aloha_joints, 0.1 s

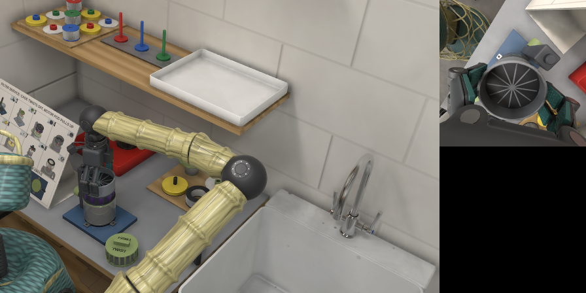R joints 124 28 83 116 -59 -86 -13, 539 41 158, 0 -1 -100, 99 14 0, 100. Torso joints 398. Base. Camera -576 -673 1261, 78 23 -58, 35 -93 10
[2.161, 0.485, 1.451, 2.029, -1.034, -1.507, -0.221, 0.89, 0.398, 0.000, 0.000, 0.000]

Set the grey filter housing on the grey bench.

[2.176, 0.484, 1.456, 2.017, -1.017, -1.518, -0.229, 0.82, 0.398, 0.000, 0.000, 0.000]
